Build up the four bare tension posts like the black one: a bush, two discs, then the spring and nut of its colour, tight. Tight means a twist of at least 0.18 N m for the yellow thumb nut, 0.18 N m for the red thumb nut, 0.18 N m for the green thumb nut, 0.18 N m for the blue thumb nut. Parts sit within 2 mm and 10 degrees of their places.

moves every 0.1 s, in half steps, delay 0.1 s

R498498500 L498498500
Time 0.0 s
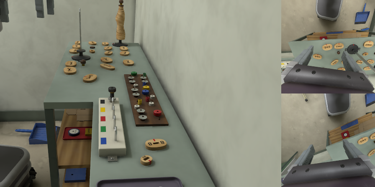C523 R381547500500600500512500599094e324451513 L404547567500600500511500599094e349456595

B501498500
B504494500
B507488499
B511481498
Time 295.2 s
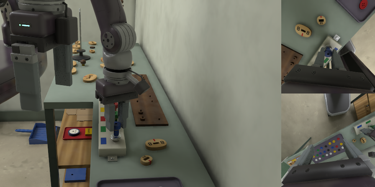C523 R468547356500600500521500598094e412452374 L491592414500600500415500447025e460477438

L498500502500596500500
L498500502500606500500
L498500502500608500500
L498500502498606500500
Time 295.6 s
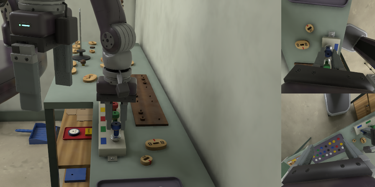C523 R468547356500600500521500598094e412452374 L491592414500600500401500516025e460477438

L498500502498606502500
L498500502500606502500
L498500502500606500500
L498500502500604500500
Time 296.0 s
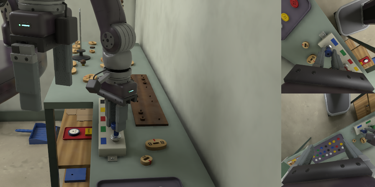C523 R468547356500600500521500598094e412452374 L491592414500600500441500580025e460477438

L498500502500604500500
L498500502500606500500
L498500502500606500500
L498500502500604502500
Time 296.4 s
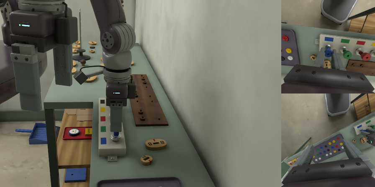C523 R468547356500600500521500598094e412452374 L491592414501600500512500599025e460477438

L498500502500604502500
L498500502500606500500
L498500502500606500500
L498500502500602500500
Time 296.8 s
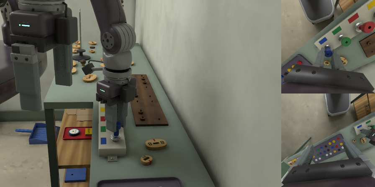C523 R468547356500600500521500598094e412452374 L491592414500600500578500563025e460477438

L498500502500584500500
L498500502500568500500
L498500502500558500500
L498500502500554502500
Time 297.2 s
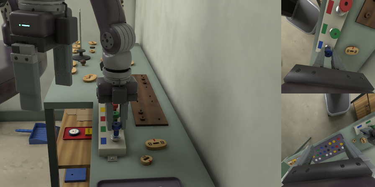C523 R468547356500600500521500598094e412452374 L491592414501600500598499519025e460477438

L498500502500554502500
L498500502500556500500
L498500502500554500500
L498500502500554500500
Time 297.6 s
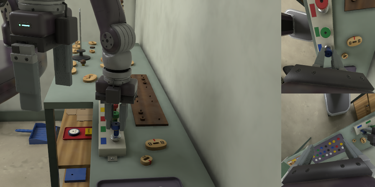C523 R468547356500600500521500598094e412452374 L491592414501600500597500475025e460477438

L498500502500556502500
L498500502500556502500
L498500502500554500500
L498500502500554500500
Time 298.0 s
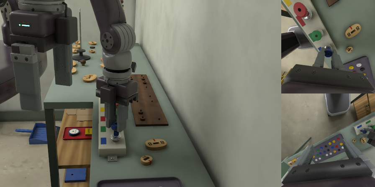C523 R468547356500600500521500598094e412452374 L491592414501600500579500439025e460477438

L498500502500554502500
L498500502500556502500
L498498500500484498500
L498498500500462498500
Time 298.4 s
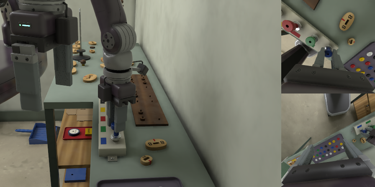C523 R468547356500600500521500598094e412452374 L491592414500600500564500423025e460477438

hold
hold
hold
L498498502500512500500
L498498502500524500500
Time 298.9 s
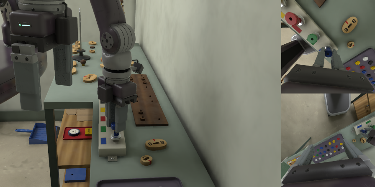C523 R468547356500600500521500598094e412452374 L491592414501600500570500429024e460477438

L498498502500522500500
hold
hold
L498498500500516500500
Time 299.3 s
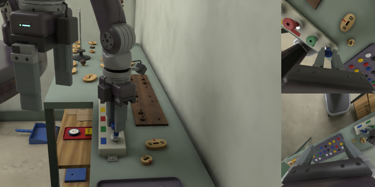C523 R468547356500600500521500598094e411452374 L492592414501600500562500422024e460477438

L498498500500528500500
L498498500500524500500
L498498502
hold
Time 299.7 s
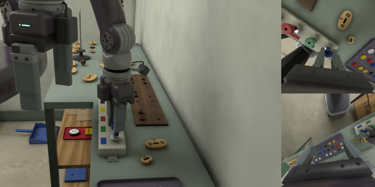C523 R468547356500600500521500598094e412452374 L491592414501600500551500414024e460477438

hold
L498498502500502500512
hold
L498498502500500500500
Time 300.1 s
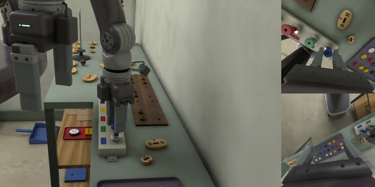C523 R468547356500600500521500598094e412452374 L491592414501600500551500414036e460477438

hold
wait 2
L498494500
L498486500500494500500
L498476500500462500500
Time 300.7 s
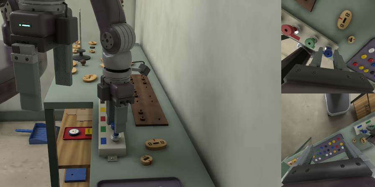C523 R468547356500600500521500598094e412452374 L491592414501600500551500414036e460477438

L498466502500428500534
L499456504500410500500
L497450507500406500500
L497448513500404500500
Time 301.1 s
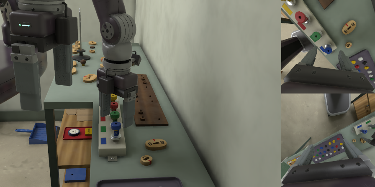C523 R468547356500600500521500598094e412452374 L491584414500600500587500450070e456471441

L496450519502406500500
L497450523502406500500
L497454523500406500500
L495458524500406500500
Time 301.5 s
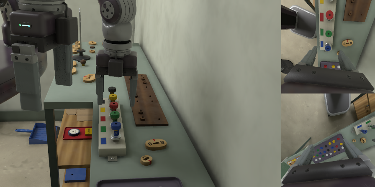C523 R468547356500600500521500598094e412452374 L491575418501600501600499508070e452467445

L495462524500406500500
L496466521500406502500
L498468519500404500500
L497474517500406500500
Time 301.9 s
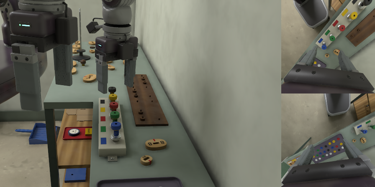C523 R468547356500600500521500598094e412452374 L490567422500600500572500569070e448462450

L495478515500406500500
L497484513502406500500
L498488511502410500500
L498494509500444500500
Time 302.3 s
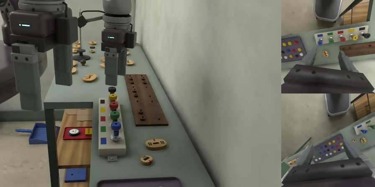C523 R468547356500600500521500598094e412452374 L490562426500600500503500600070e445460453

L497500507500480500500
hold
hold
hold
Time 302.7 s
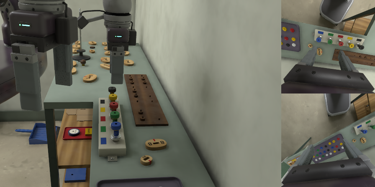C523 R468547356500600500521500598094e412452374 L490562427500600500486500599070e445459453

hold
hold
hold
hold
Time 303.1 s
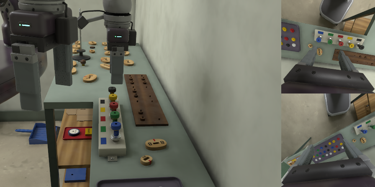C523 R468547356500600500521500598094e412452374 L490562427500600500487500599070e445459453

hold
hold
hold
hold
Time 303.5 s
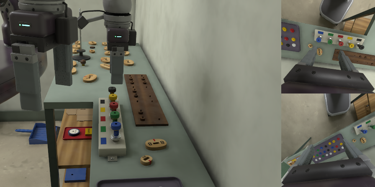C523 R468547356500600500521500598094e412452374 L490562427500600500487500599070e445459453

done
